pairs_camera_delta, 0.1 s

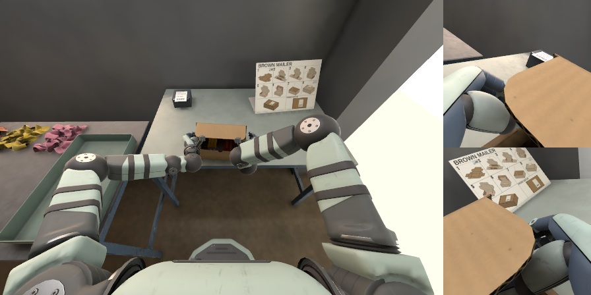R 103 -51 707, -43 -40 81, 89 -36 29, 71, tips 13 -3 105, 17 81 105, 3 81 105, -10 81 102. L -117 -62 712, 42 -41 81, 89 37 -28, 0, tips 12 -34 104, 18 -46 105, 2 -45 105, -11 -43 102. Base. Head 0 52. Camera 1433, 0 -61 -79

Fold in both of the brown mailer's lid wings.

R: position x=+0 y=-1 z=-1 grip=+1 thumb thumb_x=+0 thumb_y=+0 thumb_z=+0 index index_x=+0 index_y=+0 index_z=+0 middle middle_x=+0 middle_y=+0 middle_z=+0 ring ring_x=+0 ring_y=+0 ring_z=+0 | L: position x=+3 y=+3 z=+2 rotation rx=-1.0 ry=+0.7 rz=+1.0 thumb thumb_x=+1 thumb_y=-26 thumb_z=-13 index index_x=-2 index_y=+25 index_z=-14 middle middle_x=+2 middle_y=+10 middle_z=-5 ring ring_x=+0 ring_y=+1 ring_z=-1 | base forward=+0 left=+0 turn_left=+0.0
